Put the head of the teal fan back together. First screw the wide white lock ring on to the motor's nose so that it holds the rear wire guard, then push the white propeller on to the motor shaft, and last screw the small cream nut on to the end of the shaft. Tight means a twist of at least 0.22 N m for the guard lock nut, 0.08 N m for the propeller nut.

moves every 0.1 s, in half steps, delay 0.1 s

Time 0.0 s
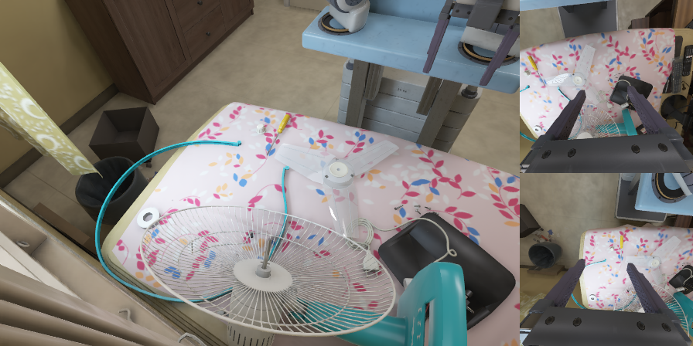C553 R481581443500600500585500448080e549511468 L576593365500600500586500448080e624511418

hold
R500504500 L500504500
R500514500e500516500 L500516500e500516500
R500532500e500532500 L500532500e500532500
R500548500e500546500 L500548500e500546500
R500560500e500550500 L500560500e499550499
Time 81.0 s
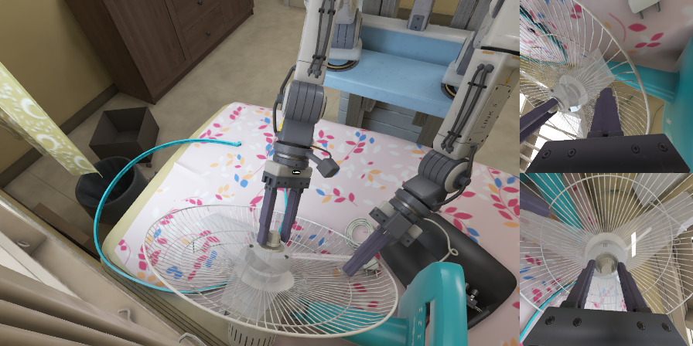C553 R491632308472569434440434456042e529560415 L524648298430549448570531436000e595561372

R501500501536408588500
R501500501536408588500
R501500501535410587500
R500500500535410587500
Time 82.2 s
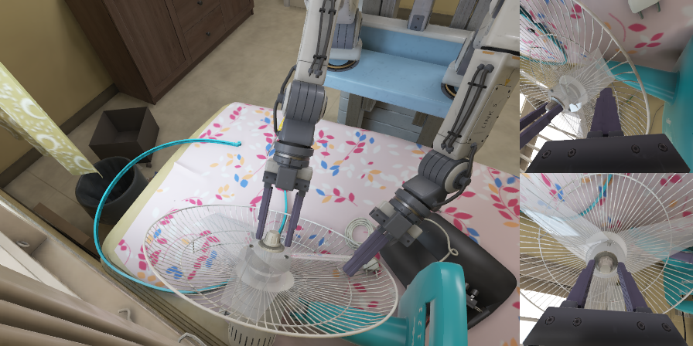C553 R491632308472569433595528489042e529560415 L524648298430549448570531436000e595561372

R501500501535410587500
R501500501535410587500
R500498500537410587500
R499500501536410588500
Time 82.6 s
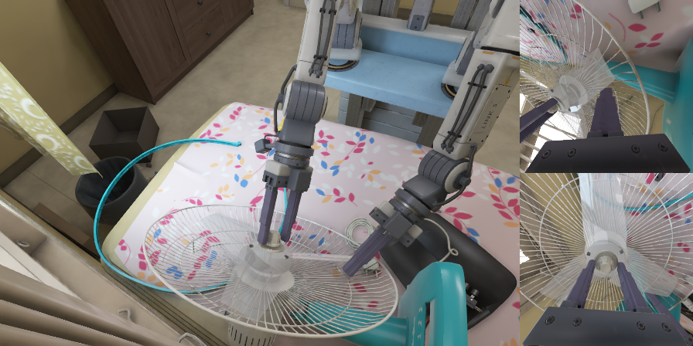C553 R491632308472569433560567544042e529559416 L524648298430549448570531436000e595561372

R500500500536408588500
R500500500535408587500
R500498500536408588500
R500498500536410588500
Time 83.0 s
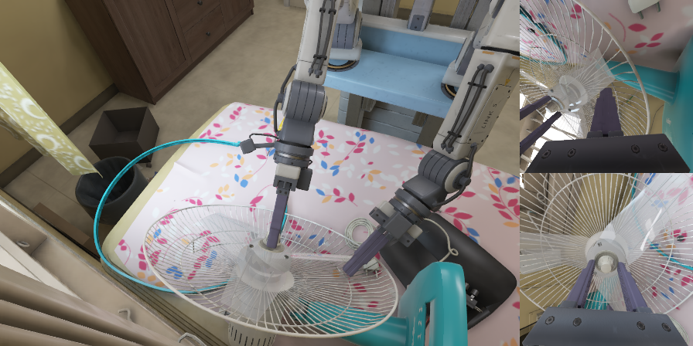C553 R491632308472569433489567574042e529559416 L524648298430549448570531436000e595561372

R501500501536410588500
R501500501533414583500
R500500500525440558500
R499500501514468531500
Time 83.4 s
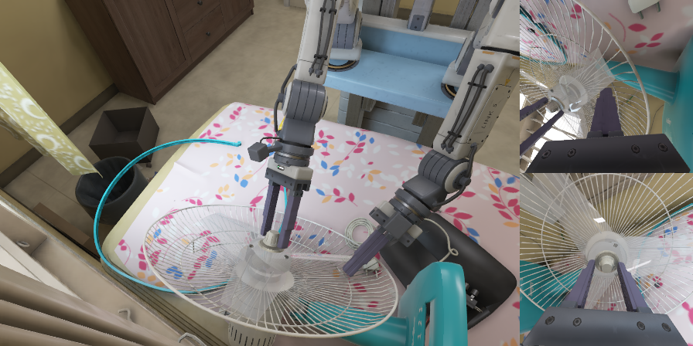C553 R491632309472569433426529561042e529559416 L524648298430549448570531436000e595561372

R500500500
R500500500501498501495
hold
R500500500499500499495
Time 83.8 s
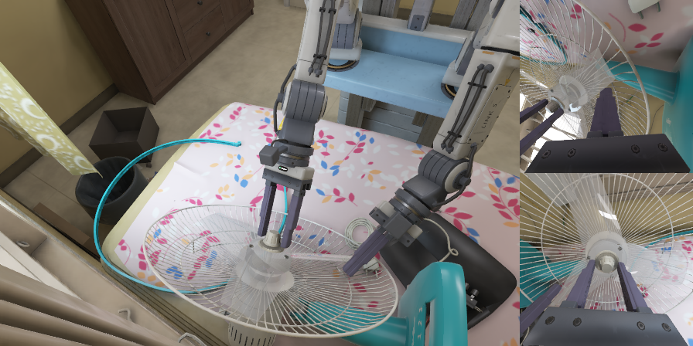C553 R491632309472570434420521556037e529559416 L524648298430549448570531436000e595561372

hold
R500500500500500500495
hold
R500498500500500500495
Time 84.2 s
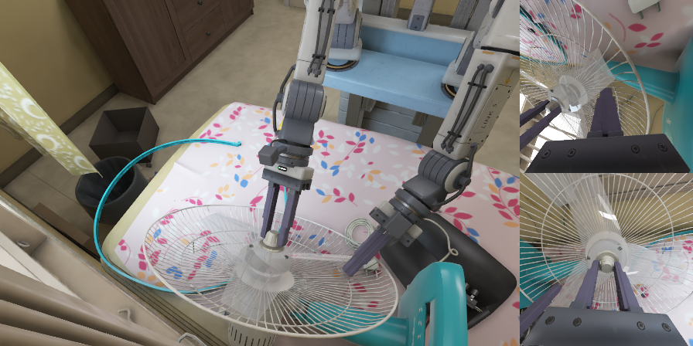C553 R491632309472569434420521556027e529559416 L524648298430549448570531436000e595561372

hold
R500498500496504496495
R500498500488530471500
R501498499476560443500
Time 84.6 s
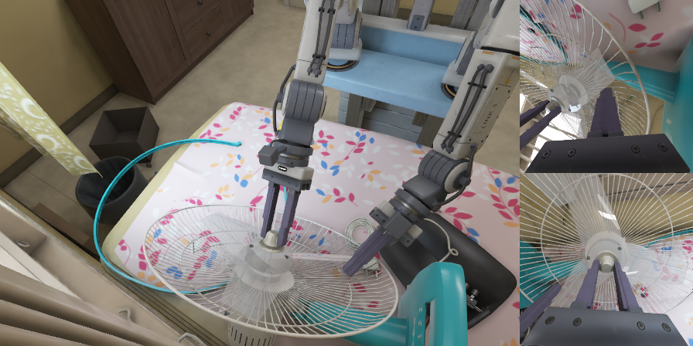C553 R491632309472569433421523557026e529559416 L524648298430549448570531436000e595561372

R501498499469580423500
R500500500465588416500
R500500500463590413500
R500500500464590412500
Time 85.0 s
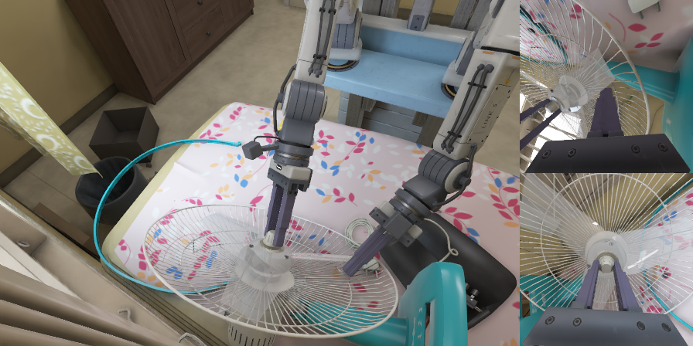C553 R491632309472569434471560575026e529559416 L525648298430549448570531436000e595561372

R500500500464590412500
R500500500464592412500
R501500501464592412500
R501500501464592412500
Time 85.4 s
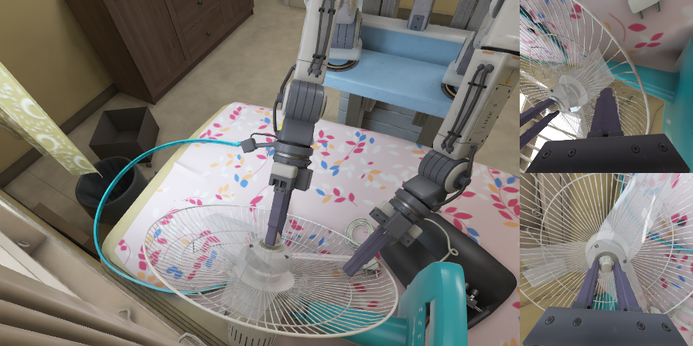C553 R491632308472569433545571555026e529559416 L525648298430549448570531436000e595561372

R501502501465590413500
R501502501465590413500
R501502501464590412500
R501502501464590412500
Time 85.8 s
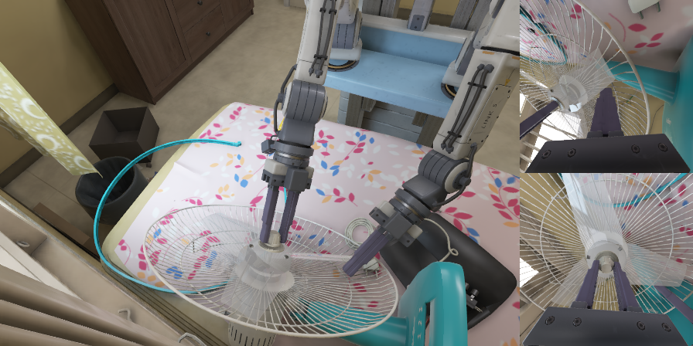C553 R491632308472569433591540503026e529559415 L524648298430549448570531436000e594561372

R501502501466590410500
R501502501466590410500
R503502503466590410500
R504502502464590412500
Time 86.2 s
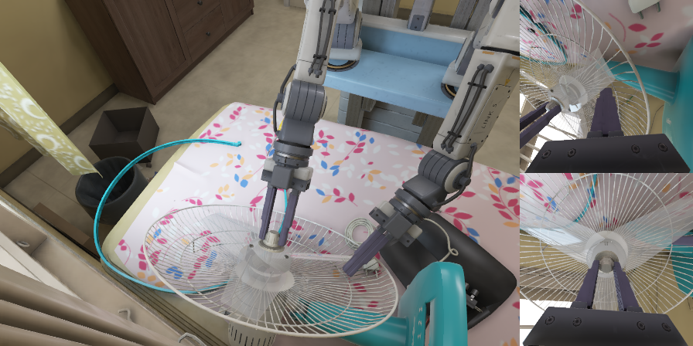C553 R491632308472569434585486449026e529559415 L524648298430549448570531436000e594561372

R504502502464590412500
R504502502464590412500
R503502500464590412500
R504502499464590412500
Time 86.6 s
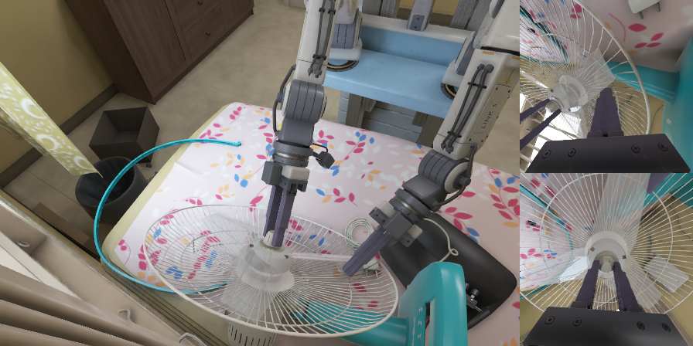C553 R490632309472569434529440425026e529559415 L524648298430549448570531436000e594561372

R504502499464590412500
R504500499464590412500
R504500499463590410500
R504500499463590410500
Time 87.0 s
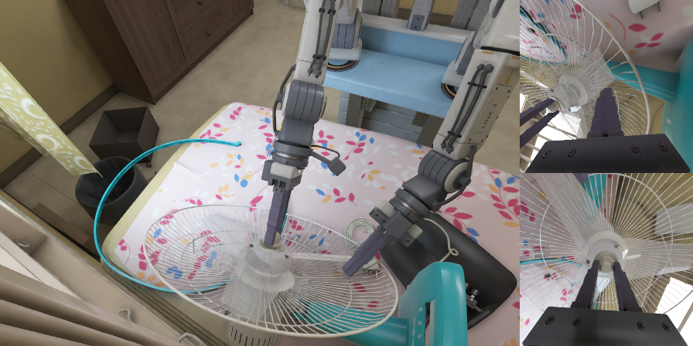C553 R490632309472569434456429445026e529560415 L524648298430549448570531436000e595561372

R504500499464590412500
R504500499467586417500
R504500499475560442500
R503500497486532469500
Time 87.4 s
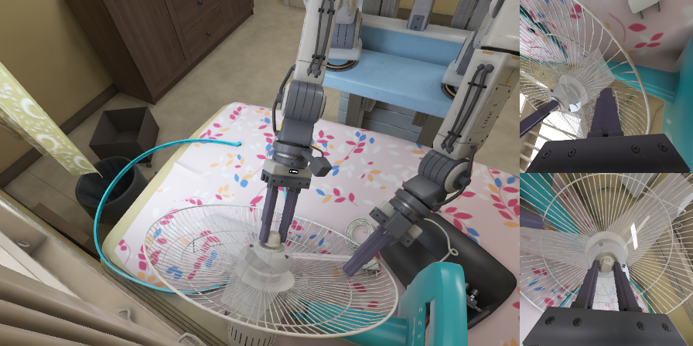C553 R491632309472569434409459495026e529559415 L525648298430549448570531436000e595561372

R503498497495510488500
hold
hold
hold
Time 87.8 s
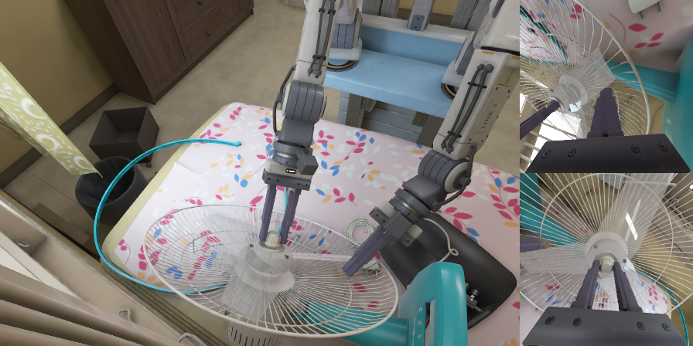C553 R491632309472569434406466505026e529559415 L524648298430549448570531436000e595561372

hold
hold
R501498499500498500516
hold
hold
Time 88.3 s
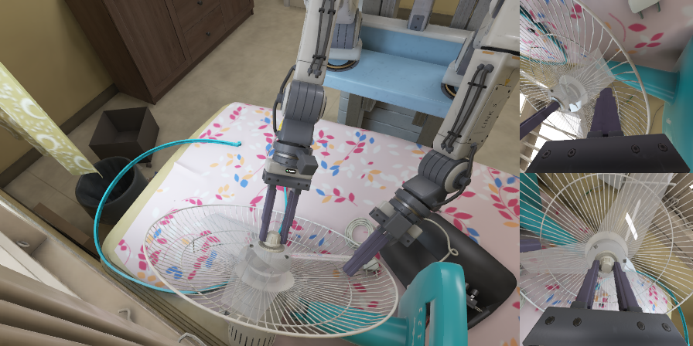C553 R491632309472569434406466504042e529560415 L524648298430549448570531436000e595561372

hold
R500500500501494504500
R500500500511470530500
R500500500522442558500
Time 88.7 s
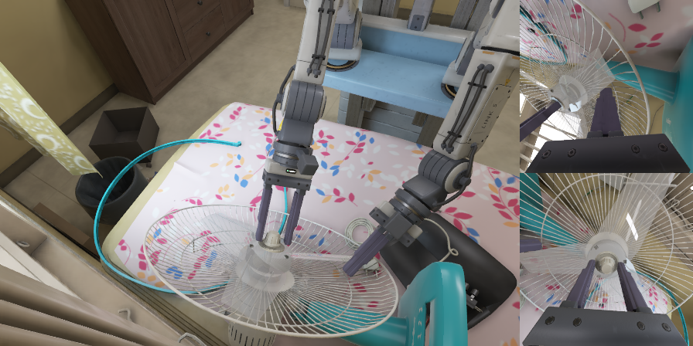C553 R491632308473569433406465502042e529560415 L525648298430549448570531436000e595561372

R501500499532420578500
R500500500535412584500
R500500500536410586500
R500498500535408587500
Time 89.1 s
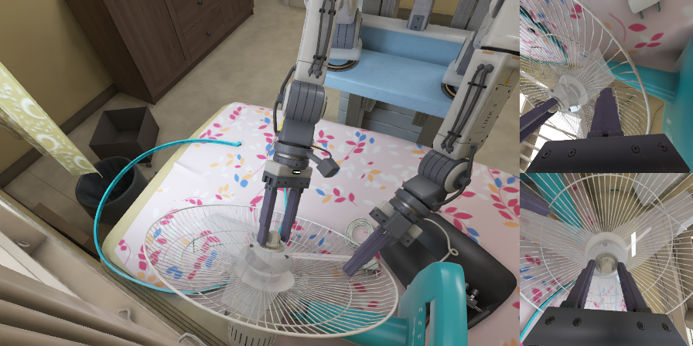C553 R491632308472569433440433456042e529560415 L524648298430549448570531436000e595561372

R500498500536408588500
R500498500536408588500
R500500500536410588500
R500500500536410588500
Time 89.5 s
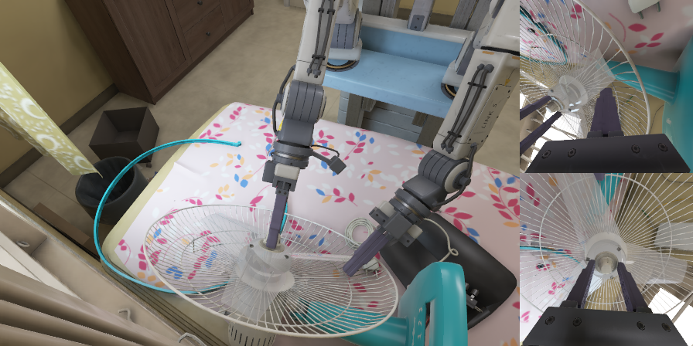C553 R491632308472569433511433426042e529560415 L524648298430549448570531436000e595561372

R500500500536410588500
R501500501537408587500
R501500501537408587500
R500500500535410587500
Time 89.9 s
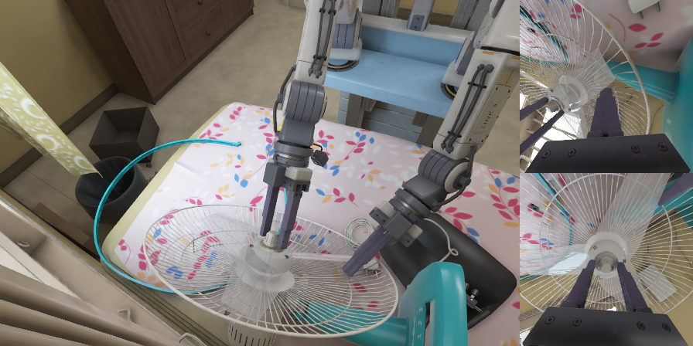C553 R491632308472570434575473440042e529560415 L524648298430549448570531436000e595561372

R499498499535410587500
R500500500535410587500
R500498500536408588500
R499500501536408588500
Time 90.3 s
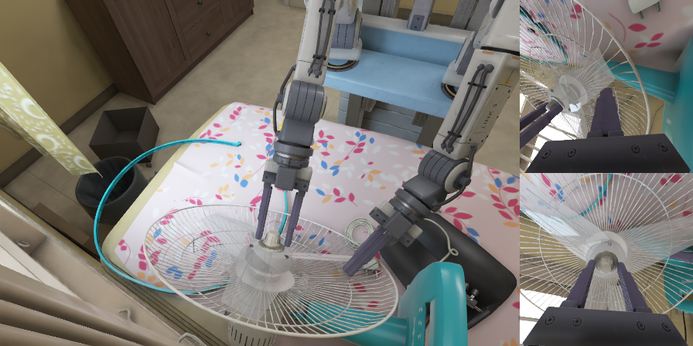C553 R491632308472569433596527489042e529559415 L524648298430549448570531436000e595561372

R499498501536410588500
R500500500536410588500
R500500500536410588500
R500500500536408588500
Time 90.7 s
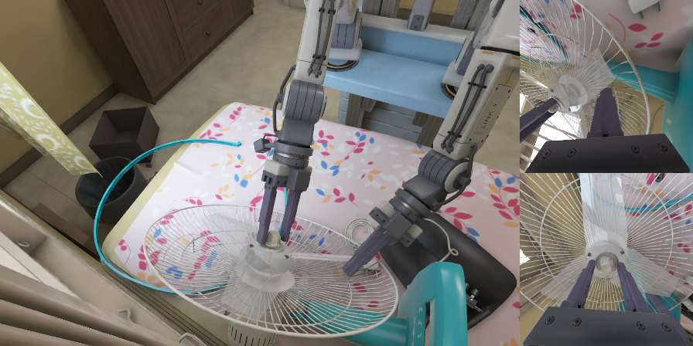C553 R491632308472569433560567544042e529559415 L524648298430549448570531436000e595561372

R500500500535408587500
R500500500536410586500
R500498500536410588500
R500498500536410588500
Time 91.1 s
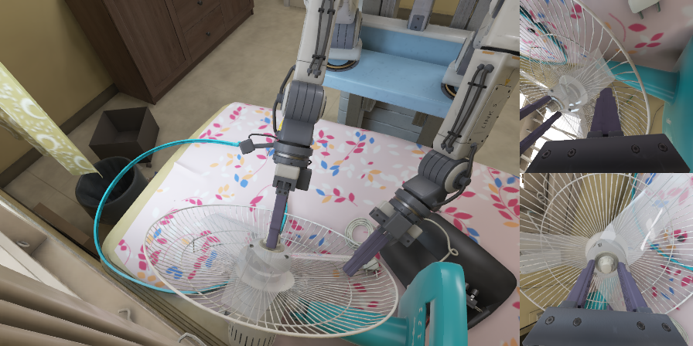C553 R491632308472569433490567574042e529559415 L524648298430549448570531436000e595561372

R500500500536408588500
R500500500533414583500
R500500500525440558500
R500500500512468529500
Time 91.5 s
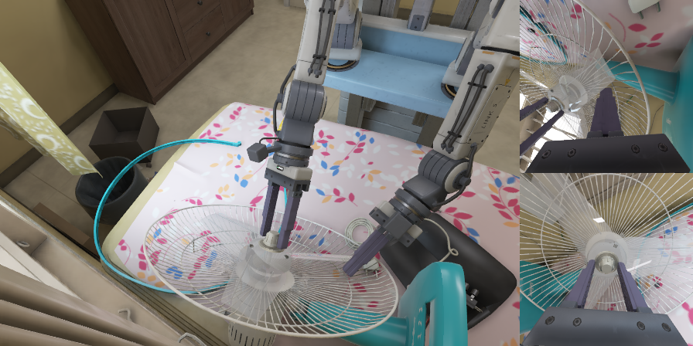C553 R491632308472569433427529561042e529559415 L524648298430549448570531436000e595561372

hold
R499500501500498503495
hold
R500498500500500500495
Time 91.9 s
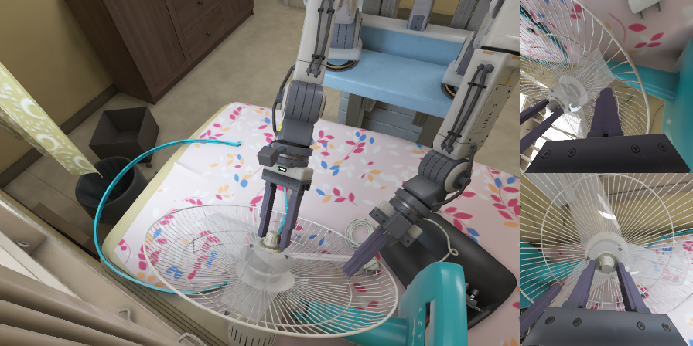C553 R491632309472569433420521556037e529559416 L524648298430549448570531436000e595561372

hold
R500500500500500500495
R500500500
R500500500500500500495
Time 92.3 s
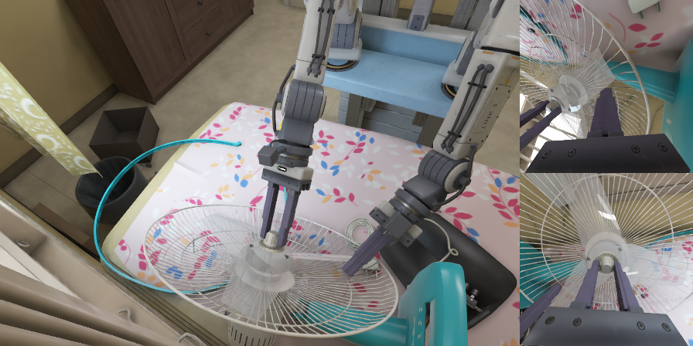C553 R491632308472569433420521556027e529559415 L524648298430549448570531436000e595561372

hold
R500500500498504494495
R500500500488530471500
R500500500476560443500
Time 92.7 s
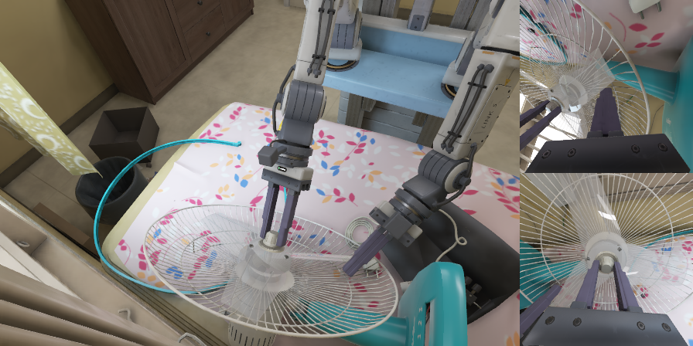C553 R491632309472569433421523557026e529559415 L524648298430549448570531436000e595561372

R500498500469580423500
R500498500465588416500
R500500500464590412500
R500500500464590412500
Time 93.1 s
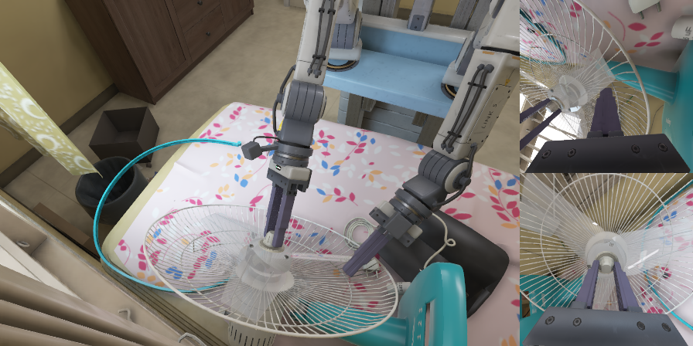C553 R491632308472569433471560575026e529560415 L525648298430549448570531436000e595561372

R500500500464592412500
R500500500464592412500
R500500500464592412500
R500500500465590413500
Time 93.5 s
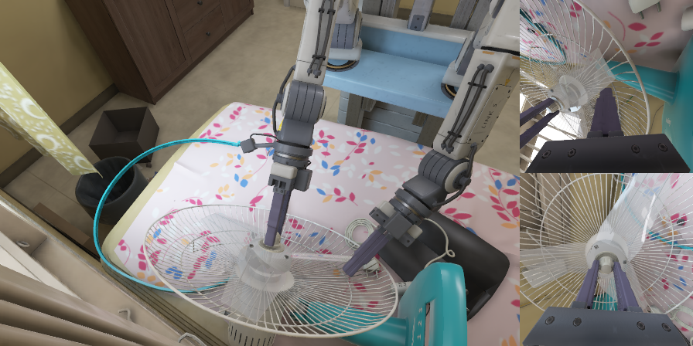C553 R491632308472569433545571555026e529560415 L525648298430549448570531436000e595561372

R500500500465590413500
R500500500465590413500
R500500500464592412500
R500498500464592412500
